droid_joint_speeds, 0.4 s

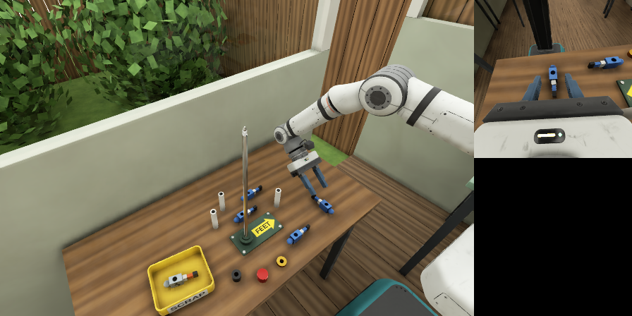R joints -11 75 66 7 94 6, 524 119 71, -82 -4 -57, -4 100 0, 48. Torso joints 529. Camera 174 643 751, 64 -37 -68, -52 -85 -3

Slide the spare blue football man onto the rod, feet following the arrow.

[0.00, 0.01, 0.06, 0.00, -0.07, -0.01, 0.56, 0.000]
